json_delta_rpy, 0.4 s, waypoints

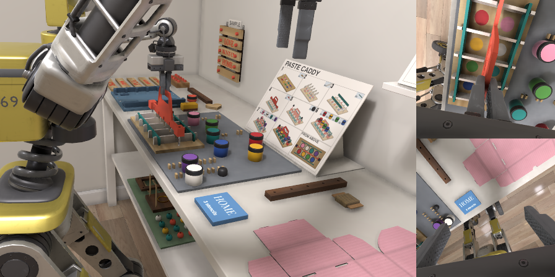R 420 -200 407, 0 0 -100, -19 -98 0, 110. L 285 435 161, -1 0 -100, 98 19 -1, 5. Base. Camera 131 -798 487, 23 90 -37, 97 -23 6

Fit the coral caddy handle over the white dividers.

{"right": {"position": {"x": -0.1, "y": 0.0, "z": 0.2}}, "left": {"position": {"x": -0.3, "y": -0.4, "z": -16.1}, "rotation": {"roll": 0.1, "pitch": 0.0, "yaw": 0.1}, "grip": 0.00}, "base": {"forward": -0.2, "left": 0.0, "turn_left": 0.0}}
